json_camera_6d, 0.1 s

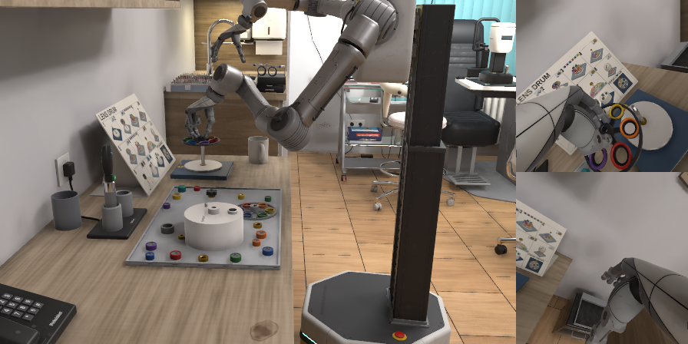R -119 -456 2110, -1 95 30, -96 -9 25, 104, tips 9 -10 133, 25 112 135, 7 113 135, -11 113 131. L -198 -128 1796, -1 95 30, 95 10 -31, 18, tips 15 -32 134, 26 -65 135, 7 -65 135, -11 -47 60. Base. Camera 574, 1 -95 -30
{"right": {"position": [-0.119, -0.456, 2.110], "rotation": [-0.268, 0.286, -0.920, -0.963, -0.088, 0.253], "gripper": 0.104, "thumb": [0.009, -0.010, 0.133], "index": [0.025, 0.112, 0.135], "middle": [0.007, 0.113, 0.135], "ring": [-0.011, 0.113, 0.131]}, "left": {"position": [-0.198, -0.128, 1.796], "rotation": [0.325, -0.286, 0.902, 0.946, 0.104, -0.308], "gripper": 0.018, "thumb": [0.015, -0.032, 0.134], "index": [0.026, -0.065, 0.135], "middle": [0.007, -0.065, 0.135], "ring": [-0.011, -0.047, 0.060]}, "base": [0.000, 0.000, 0.000]}

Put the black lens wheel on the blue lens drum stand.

{"right": {"position": [-0.119, -0.456, 2.111], "rotation": [-0.268, 0.286, -0.920, -0.963, -0.088, 0.253], "gripper": 0.104, "thumb": [0.009, -0.010, 0.133], "index": [0.025, 0.112, 0.135], "middle": [0.007, 0.113, 0.135], "ring": [-0.011, 0.113, 0.131]}, "left": {"position": [-0.202, -0.147, 1.844], "rotation": [0.218, -0.283, 0.934, 0.976, 0.076, -0.204], "gripper": 0.003, "thumb": [0.015, -0.049, 0.129], "index": [0.024, -0.057, 0.132], "middle": [0.006, -0.058, 0.132], "ring": [-0.011, -0.047, 0.060]}, "base": [0.000, 0.000, 0.000]}
